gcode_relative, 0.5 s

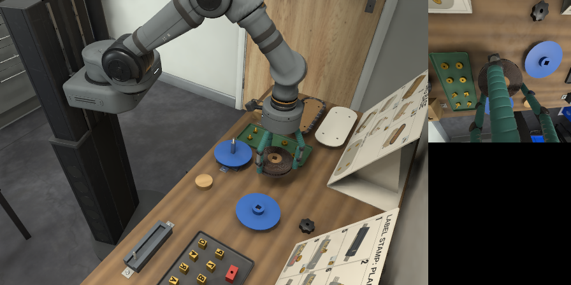R 587 -81 77, 1 -1 -100, 40 -91 1, 103. Base. Camera 598 -765 746, -20 72 -67, 96 26 -1

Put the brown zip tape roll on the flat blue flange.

G91 G1 X-87.4 Y30.9 Z51.3 A0.2 B-0.2 C-5.2 S91.7
